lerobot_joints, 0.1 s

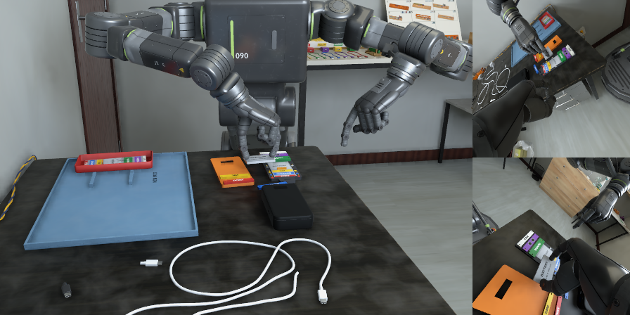R joints 101 24 -99 87 120 -56 -53, 483 18 794, 0 0 -100, -26 97 0, 30, tips 16 16 125, 16 76 126, 6 45 62, -10 43 56, -22 42 51. L joints 65 62 -47 107 95 -80 -35, 464 265 822, -3 11 -99, -29 95 11, 0, tips 33 -77 94, 28 -109 121, 6 -41 64, -10 -37 59, -22 -37 55. Torso joints 170. Base. Camera 1502 31 1161, -94 -6 -35, -6 100 -1
{"right_j1.pos": 100.9, "right_j2.pos": 23.8, "right_j3.pos": -99.2, "right_j4.pos": 87.0, "right_j5.pos": 119.8, "right_j6.pos": -55.5, "right_j7.pos": -53.1, "right_grip.pos": 31, "right_thumb_x.pos": 15.5, "right_thumb_y.pos": 15.7, "right_thumb_z.pos": 124.7, "right_index_x.pos": 15.8, "right_index_y.pos": 75.5, "right_index_z.pos": 125.7, "right_middle_x.pos": 6.4, "right_middle_y.pos": 45.3, "right_middle_z.pos": 62.2, "right_ring_x.pos": -10.1, "right_ring_y.pos": 43.2, "right_ring_z.pos": 55.6, "right_little_x.pos": -22.0, "right_little_y.pos": 42.0, "right_little_z.pos": 50.8, "left_j1.pos": 65.2, "left_j2.pos": 62.4, "left_j3.pos": -46.6, "left_j4.pos": 107.0, "left_j5.pos": 95.1, "left_j6.pos": -79.8, "left_j7.pos": -35.3, "left_grip.pos": 0, "left_thumb_x.pos": 33.2, "left_thumb_y.pos": -77.4, "left_thumb_z.pos": 94.5, "left_index_x.pos": 28.4, "left_index_y.pos": -109.4, "left_index_z.pos": 121.3, "left_middle_x.pos": 5.6, "left_middle_y.pos": -40.5, "left_middle_z.pos": 64.2, "left_ring_x.pos": -9.8, "left_ring_y.pos": -37.2, "left_ring_z.pos": 58.9, "left_little_x.pos": -22.1, "left_little_y.pos": -37.5, "left_little_z.pos": 54.6, "t1.pos": 169.7, "forward.pos": 0.0, "left.pos": 0.0, "turn_left.pos": 0.0}

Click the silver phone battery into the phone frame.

{"right_j1.pos": 102.1, "right_j2.pos": 19.7, "right_j3.pos": -101.4, "right_j4.pos": 89.8, "right_j5.pos": 115.7, "right_j6.pos": -49.2, "right_j7.pos": -42.9, "right_grip.pos": 15, "right_thumb_x.pos": 16.8, "right_thumb_y.pos": 35.1, "right_thumb_z.pos": 121.3, "right_index_x.pos": 17.5, "right_index_y.pos": 56.6, "right_index_z.pos": 121.5, "right_middle_x.pos": 6.4, "right_middle_y.pos": 45.3, "right_middle_z.pos": 62.1, "right_ring_x.pos": -10.2, "right_ring_y.pos": 43.7, "right_ring_z.pos": 55.3, "right_little_x.pos": -21.6, "right_little_y.pos": 41.9, "right_little_z.pos": 50.7, "left_j1.pos": 65.2, "left_j2.pos": 62.4, "left_j3.pos": -46.6, "left_j4.pos": 107.1, "left_j5.pos": 95.1, "left_j6.pos": -79.8, "left_j7.pos": -35.2, "left_grip.pos": 0, "left_thumb_x.pos": 33.3, "left_thumb_y.pos": -77.6, "left_thumb_z.pos": 94.4, "left_index_x.pos": 28.3, "left_index_y.pos": -109.5, "left_index_z.pos": 121.3, "left_middle_x.pos": 5.7, "left_middle_y.pos": -40.3, "left_middle_z.pos": 64.7, "left_ring_x.pos": -9.7, "left_ring_y.pos": -37.2, "left_ring_z.pos": 59.5, "left_little_x.pos": -21.6, "left_little_y.pos": -37.5, "left_little_z.pos": 54.6, "t1.pos": 169.5, "forward.pos": 0.0, "left.pos": 0.0, "turn_left.pos": 0.0}
